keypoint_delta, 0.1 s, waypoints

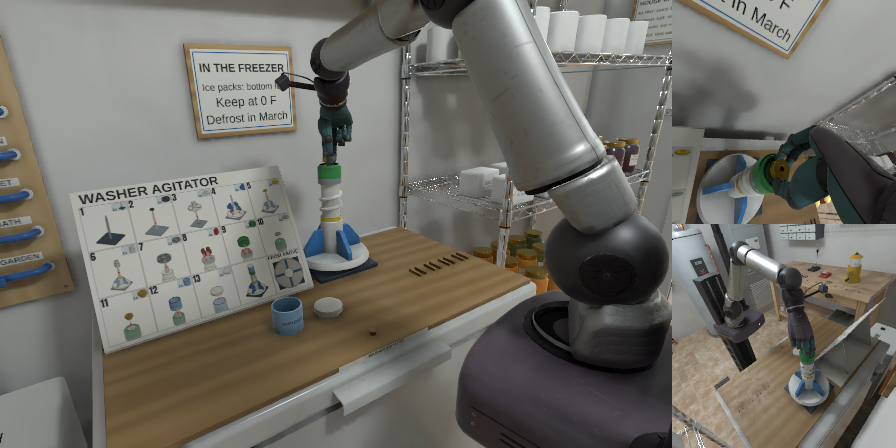R -20 143 902, -1 100 -2, 4 2 100, 19, tips 13 30 124, 24 65 125, 6 62 124, -10 40 58, -21 40 53. Base. Camera 432, -1 33 95, 100 4 0

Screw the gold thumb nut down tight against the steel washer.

R496499498484500527519499480t506526490i498488496m499489495r500500499l500500500 B499500500
